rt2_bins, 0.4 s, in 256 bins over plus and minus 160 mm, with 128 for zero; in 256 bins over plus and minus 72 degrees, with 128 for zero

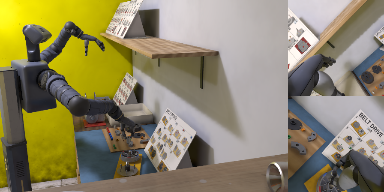R 419 -399 934, -1 1 -100, 96 -26 -1, 8, tips 16 31 125, 16 63 126, 6 45 63, -10 42 56, -22 42 51. L 470 71 1373, 25 -6 -97, -85 46 -24, 96, tips 15 12 123, 21 -106 124, 4 -106 125, -13 -107 122, -28 -104 102. Camera -461 -1789 1609, 56 79 -26, 81 -58 -1

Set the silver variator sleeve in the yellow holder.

0 115 99 116 126 127 128 255 128 128 128 128 128 128 128 128 128 128 128 128 128 128 128 128 128 128 128 128 128 0 128 128 128 128 128 128 128 128 128 128 128 128 128 128 128
